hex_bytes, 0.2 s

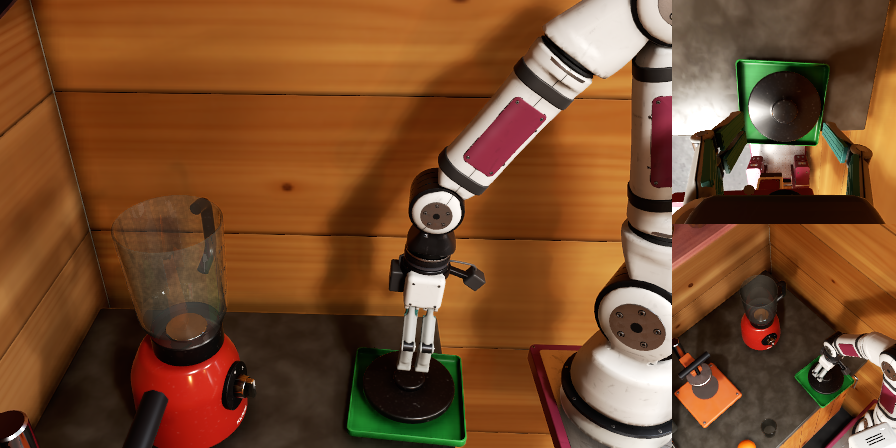R 114 656 697, -6 100 2, 8 -1 100, 95. Camera 782, 0 54 84, 100 0 0

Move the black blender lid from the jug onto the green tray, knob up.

80F802734816807803345
